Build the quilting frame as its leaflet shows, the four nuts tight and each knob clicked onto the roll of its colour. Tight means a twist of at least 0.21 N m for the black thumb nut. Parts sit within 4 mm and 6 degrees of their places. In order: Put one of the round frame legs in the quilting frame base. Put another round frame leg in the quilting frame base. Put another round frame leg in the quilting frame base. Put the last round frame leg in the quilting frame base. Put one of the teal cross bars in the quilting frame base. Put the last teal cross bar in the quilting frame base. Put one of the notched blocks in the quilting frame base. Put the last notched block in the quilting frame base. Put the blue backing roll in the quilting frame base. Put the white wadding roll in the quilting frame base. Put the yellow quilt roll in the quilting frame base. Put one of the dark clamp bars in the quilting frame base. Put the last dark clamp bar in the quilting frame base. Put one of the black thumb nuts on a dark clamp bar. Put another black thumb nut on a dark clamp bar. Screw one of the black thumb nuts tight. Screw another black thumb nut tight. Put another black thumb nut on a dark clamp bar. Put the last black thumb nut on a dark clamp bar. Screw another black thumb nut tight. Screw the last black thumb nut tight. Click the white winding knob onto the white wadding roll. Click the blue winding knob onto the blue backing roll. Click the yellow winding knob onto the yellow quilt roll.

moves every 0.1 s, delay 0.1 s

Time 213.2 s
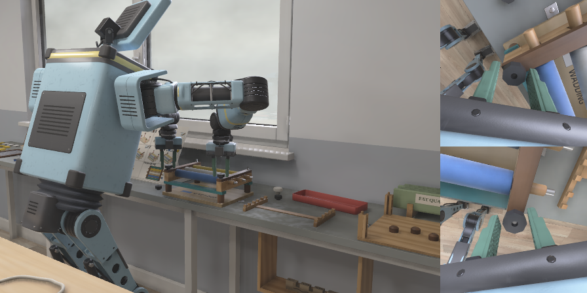C509 R502600675500600500599500488039e528516608 L445600715497600501596502529039e381541755

hold
R500500500500500500461 L499500500500500500461
hold
L500500500
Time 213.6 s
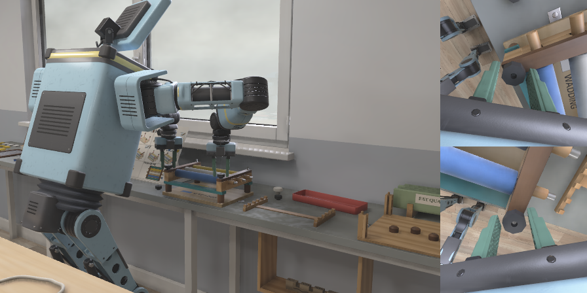C509 R502600675500600500600500494031e528516608 L445600715497600500594502534032e381541755

hold
R500500500500511500500e500498500 L500500499500508500500e502495501
R500500500500533500500 L500500499499525501500
R500500500500549500500e500502500 L500500499499538501500
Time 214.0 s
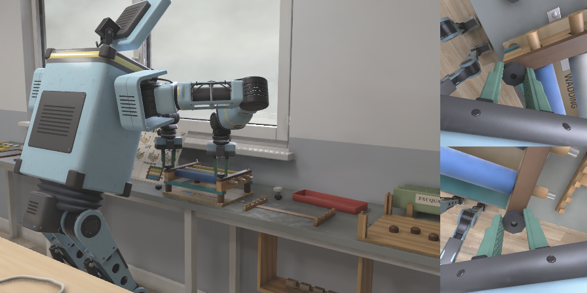C509 R503600675500600500598500480029e528516608 L445600715497600501597502525029e382540755

R499500500500554500500 L500500499499542501500
R499500500500555500500e500501500 L499500499498542501500
R498500500500555500500 L499500499498543501500
R498500501500555500500 L499500499498543501500
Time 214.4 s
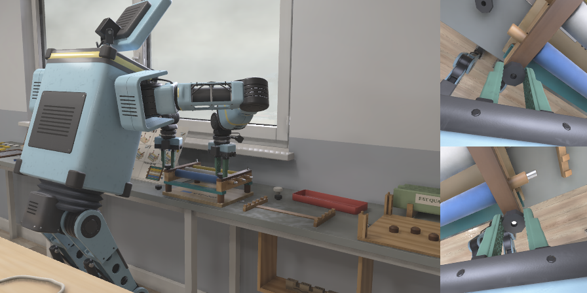C509 R503600674500600500561500421029e528516607 L445600715498600501596502471029e382538756

R497500501500555500500e500502501 L499500499498542502500
R497500502500556500500 L499500499498542502500
R497500503500556500500 L499500499498542502500
R497500503500555500500e500502503 L499501499498542502500
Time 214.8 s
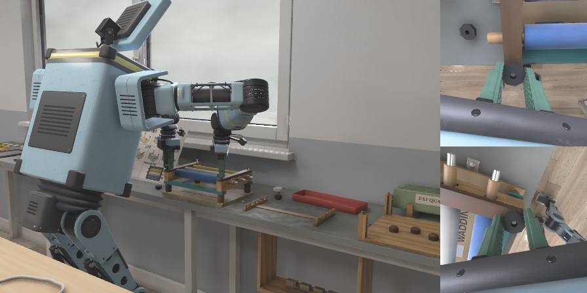C509 R503600674500600500472500404029e529518606 L445600715498600501551502414029e382535756

R497500504501555500500 L499501500498542502500
R497500504501555500500e500501502 L499501500498542501500
R498501505501555500500e500502503 L499501500498542501500
R498501505501555500500e500502502 L499501500498542501500
